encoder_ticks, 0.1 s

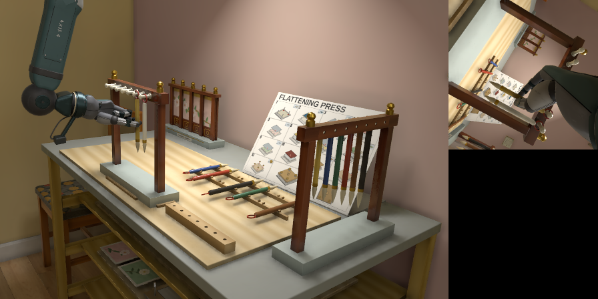R joints -24 58 139 -95 -79, 497 164 216, 93 -23 -27, 24 97 3, 0, tips 15 37 124, 16 58 125, 7 45 62. Torso joints 782. Base. Camera 535 -933 462, 17 95 -28, 98 -17 5
1772,2703,3628,970,1149,0,15,37,124,16,58,125,7,45,62,782,0,0,2048

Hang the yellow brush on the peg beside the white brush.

1771,2704,3618,979,1149,0,16,49,120,18,46,121,7,45,62,782,0,0,2048
